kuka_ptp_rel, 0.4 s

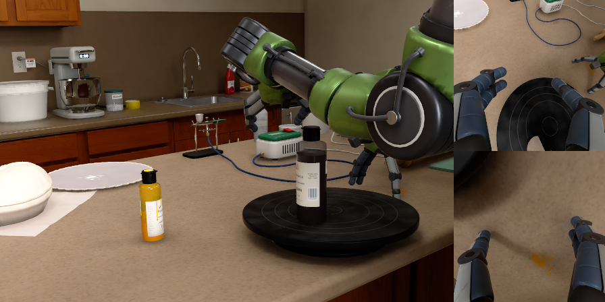R joints 3 32 49 10 -116 10, 599 -223 29, 9 6 -99, 97 -24 7, 126, tips 0 -75 146, 12 74 147, -12 74 147. L joints -3 12 97 57 -90 53, 639 49 216, 63 -40 -67, -53 -85 0, 73, tips 0 46 145, 12 -45 146, -12 -45 146. Torso joints 816. Camera -145 759 372, 79 -58 -20, -60 -80 -4

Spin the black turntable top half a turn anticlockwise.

R: PTP_REL {A1 0.00, A2 -0.08, A3 0.16, A4 0.01, A5 -0.06, A6 0.01}
L: PTP_REL {A1 -0.32, A2 3.89, A3 -18.64, A4 1.31, A5 6.81, A6 -12.87}
L: GRIP(73.6)
